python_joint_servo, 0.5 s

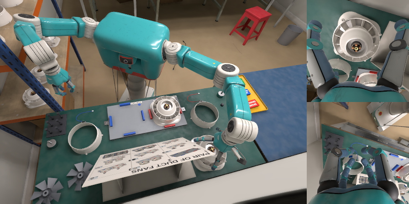R joints 116 48 -78 83 -66 99 145, 496 -130 177, -1 1 -100, -12 99 1, 28, tips 0 -21 123, 20 0 123, 0 21 123, -20 0 123. L joints 89 87 -72 62 -80 99 -4, 496 596 108, 1 0 -100, 100 1 1, 126, tips 0 91 111, 90 0 112, 0 -91 112, -90 0 112. Torso joints 266. Base. Camera 778 359 764, -53 -13 -84, -33 94 6
right.servo_j([2.023, 0.842, -1.354, 1.446, -1.151, 1.724, 2.526])
right.gripper.move(0.028)
right.move_thumb(0.000, -0.021, 0.123)
right.move_index(0.020, 0.000, 0.123)
right.move_middle(0.000, 0.021, 0.123)
right.move_ring(-0.020, 0.000, 0.123)
left.servo_j([1.548, 1.518, -1.251, 1.076, -1.402, 1.731, -0.071])
left.gripper.move(0.126)
left.move_thumb(0.000, 0.091, 0.111)
left.move_index(0.090, 0.000, 0.112)
left.move_middle(0.000, -0.091, 0.112)
left.move_ring(-0.090, 0.000, 0.112)
torso.move(0.266)
base.move(0.000, 0.000, 0.000)

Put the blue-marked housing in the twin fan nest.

right.move_index(0.021, 0.000, 0.124)
right.move_middle(0.000, 0.021, 0.124)
right.move_ring(-0.021, 0.000, 0.124)
left.servo_j([1.471, 1.547, -1.255, 1.145, -1.379, 1.651, -0.052])
left.move_index(0.090, 0.000, 0.111)
left.move_middle(0.000, -0.090, 0.111)
left.move_ring(-0.091, 0.000, 0.111)
